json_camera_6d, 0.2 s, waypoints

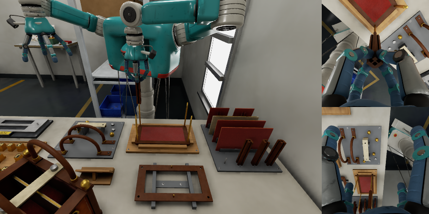R -424 -195 568, -2 85 52, 71 -36 61, 126, tips 0 -73 123, 72 0 123, 0 72 123, -72 0 123. L -92 -112 586, -2 85 52, 3 52 -85, 11, tips 0 11 123, 12 0 122, 0 -14 122, -13 0 122. Base. Camera 1306, 3 -85 -53
{"right": {"position": [-0.424, -0.195, 0.568], "rotation": [-0.708, -0.384, 0.592, 0.705, -0.357, 0.613], "gripper": 0.126, "thumb": [0.000, -0.073, 0.123], "index": [0.072, 0.000, 0.123], "middle": [0.000, 0.072, 0.123], "ring": [-0.072, 0.000, 0.123]}, "left": {"position": [-0.092, -0.112, 0.586], "rotation": [0.999, 0.005, 0.033, 0.025, 0.522, -0.853], "gripper": 0.011, "thumb": [0.000, 0.011, 0.123], "index": [0.012, 0.000, 0.122], "middle": [0.000, -0.014, 0.122], "ring": [-0.013, 0.000, 0.122]}, "base": [0.000, 0.000, 0.000]}

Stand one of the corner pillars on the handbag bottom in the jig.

{"right": {"position": [-0.424, -0.195, 0.568], "rotation": [-0.708, -0.384, 0.592, 0.705, -0.356, 0.613], "gripper": 0.126, "thumb": [0.000, -0.073, 0.123], "index": [0.072, 0.000, 0.123], "middle": [0.000, 0.072, 0.123], "ring": [-0.072, 0.000, 0.123]}, "left": {"position": [-0.092, -0.105, 0.590], "rotation": [0.999, 0.006, 0.033, 0.025, 0.521, -0.853], "gripper": 0.000, "thumb": [0.000, -0.005, 0.114], "index": [-0.009, 0.000, 0.108], "middle": [0.000, 0.009, 0.108], "ring": [0.009, 0.000, 0.108]}, "base": [0.000, 0.000, 0.000]}
